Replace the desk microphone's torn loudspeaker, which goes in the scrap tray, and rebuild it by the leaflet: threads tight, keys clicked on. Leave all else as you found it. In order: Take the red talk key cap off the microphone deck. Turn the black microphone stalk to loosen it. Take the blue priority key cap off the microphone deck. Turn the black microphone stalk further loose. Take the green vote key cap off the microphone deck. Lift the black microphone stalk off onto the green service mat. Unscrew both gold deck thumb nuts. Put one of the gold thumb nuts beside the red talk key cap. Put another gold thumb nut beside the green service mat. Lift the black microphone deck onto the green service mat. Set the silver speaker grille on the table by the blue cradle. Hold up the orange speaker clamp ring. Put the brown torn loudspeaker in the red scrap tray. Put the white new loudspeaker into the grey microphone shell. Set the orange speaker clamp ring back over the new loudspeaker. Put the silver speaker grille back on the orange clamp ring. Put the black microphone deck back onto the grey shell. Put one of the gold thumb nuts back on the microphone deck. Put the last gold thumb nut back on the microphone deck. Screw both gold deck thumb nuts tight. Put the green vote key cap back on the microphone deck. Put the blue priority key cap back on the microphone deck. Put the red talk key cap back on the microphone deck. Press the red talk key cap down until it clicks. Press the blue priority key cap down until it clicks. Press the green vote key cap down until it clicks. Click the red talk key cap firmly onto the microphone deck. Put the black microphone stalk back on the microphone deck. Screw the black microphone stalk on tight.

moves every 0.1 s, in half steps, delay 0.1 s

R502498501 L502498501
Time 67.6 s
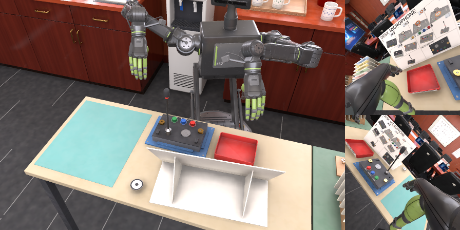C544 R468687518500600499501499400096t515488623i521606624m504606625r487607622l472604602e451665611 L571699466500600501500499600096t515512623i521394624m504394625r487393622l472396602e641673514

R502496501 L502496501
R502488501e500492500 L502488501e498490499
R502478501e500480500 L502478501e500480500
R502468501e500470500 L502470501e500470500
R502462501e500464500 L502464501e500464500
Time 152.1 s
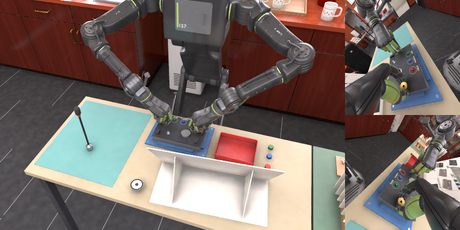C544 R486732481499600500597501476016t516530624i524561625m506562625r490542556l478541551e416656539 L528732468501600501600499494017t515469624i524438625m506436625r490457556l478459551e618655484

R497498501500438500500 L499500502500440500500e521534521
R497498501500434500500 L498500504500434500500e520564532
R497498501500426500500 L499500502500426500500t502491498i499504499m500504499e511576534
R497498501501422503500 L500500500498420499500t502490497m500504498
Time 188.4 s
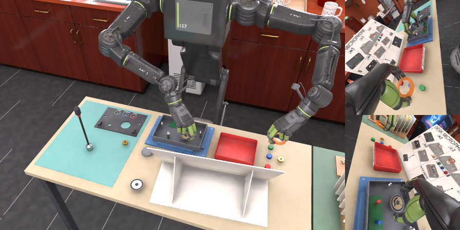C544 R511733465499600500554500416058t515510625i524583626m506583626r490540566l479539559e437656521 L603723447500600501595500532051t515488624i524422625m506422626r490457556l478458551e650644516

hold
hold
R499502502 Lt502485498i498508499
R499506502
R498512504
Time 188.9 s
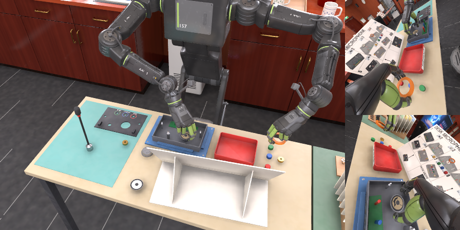C544 R511734465499600500554500416058t515510625i524583626m506583626r490540566l479539559e437657521 L603723447500600501595500532051t515488624i524422625m506422626r490457556l478458551e650644516

R498516504
R498514504
R499508502t500505500i500495500m500495500
R499502502
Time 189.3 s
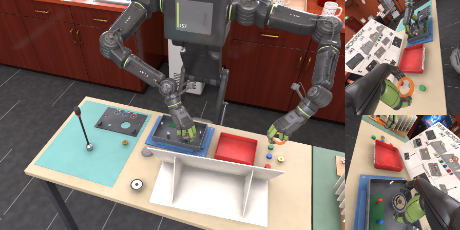C544 R511737465499600500554501416058t515510625i524583626m506583626r490540566l479539559e437659522 L603723447500600501595500532051t516488624i523422625m506422626r490457556l478458551e650644516

R499500502m500494500
Rt500504500i500494500m500494500
Rt500504500m500494500 Lt500485498
Rt500499500i500494500m500499500
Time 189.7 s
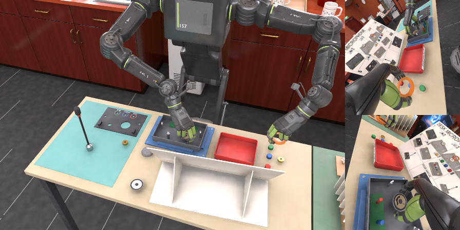C544 R511738465499600500554501416048t515515625i524578626m506577626r490540566l479539559e437659522 L603723447500600501595500532051t516488624i523422625m506422626r490457556l478458551e650644516

R500498504t501503499i499498499m500498499
Rt501510498i499496499m500496498r500500498l500500499
Rt501516498i499494499m500493498r500500497l500500497
Rt501515498m500493498
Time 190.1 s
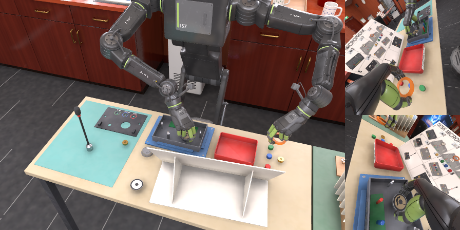C544 R511738465499600500554500416045t515515624i524576625m506575625r490540566l479539559e437659522 L603723447500600501595500532051t516488624i523422625m506422626r490457556l478458551e650644516

Rt501515498i499492499m500492498r500500497l501500497
R499496502m500491498r500500497l501501498 Lt499485498i500508499
R499494502l501501498
R499482502r500500497l500500498
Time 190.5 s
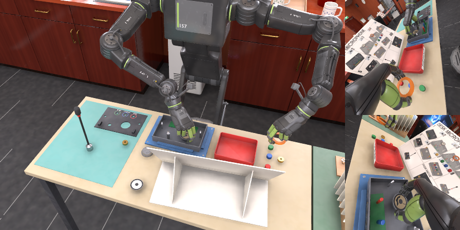C544 R511738465499600500554501416044t515517624i524575626m506575625r490540562l479540555e437659522 L603723447500600501595500532051t515488624i523422625m506422626r490457556l478458551e650644516

R499468502e498476495
R498454504m500492498r500501497l500500498e496468494
R498448504e496464494
R499452502
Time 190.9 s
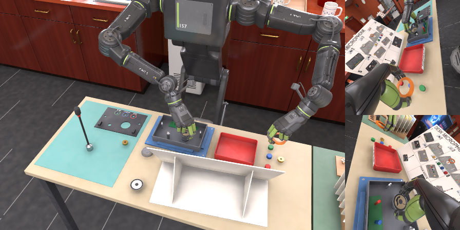C544 R511732465499600500554500416044t515516624i524575626m506575625r490540559l479540553e436655521 L603723447500600501595500532051t514488624i524422625m506422626r490457556l478458551e650644516

R499462502r499501499l500501499
R498478504
hold
Rr500501499l500501499
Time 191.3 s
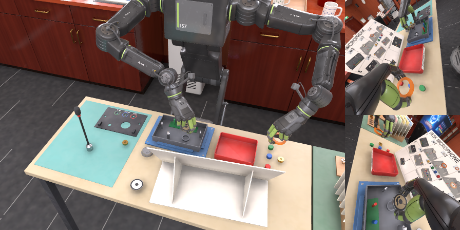C544 R512724465499600500554500416044t515516624i524575626m506575625r490541557l479541552e435650521 L603723447500600501595500532051t514488624i524422625m506422626r490457556l478458551e650644516

hold
R502498501
R511492496
R526488492500502500500 Lt502485499m500508498
R547490485500504500500
